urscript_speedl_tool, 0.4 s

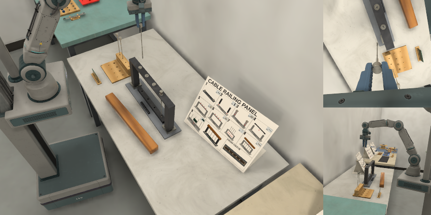R -106 767 1173, 0 100 0, -96 0 -28, 16. Base. Camera 1220, 0 77 63, 100 0 0

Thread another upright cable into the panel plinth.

speedl(in_tool([0.264, 0.003, -0.039, 0.00, 0.00, -1.58]), a=5)
rq_move(238)
set_base([0.000, 0.000, 0.000])
